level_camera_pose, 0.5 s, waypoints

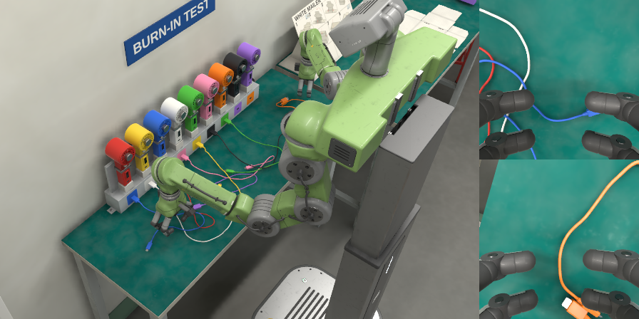R 316 1475 1777, 4 100 -1, -22 0 -98, 36, tips 18 -25 131, 18 26 130, -18 26 131, -18 -26 131. L -169 1421 1046, 0 100 0, -61 0 -79, 38, tips 18 27 131, 18 -27 131, -18 -27 130, -18 27 130. Base. Camera 1531, 2 73 68, 100 -3 0
R579869694504600499478500402036t500500500i500500500m500500500r500500500 L458855512500600500439500421038t500500500i500500500m500500500r500500500 B500500500

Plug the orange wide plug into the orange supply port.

R579880694504600499478500403022t500506500i500492500m500491500r500508500 Lt501501500
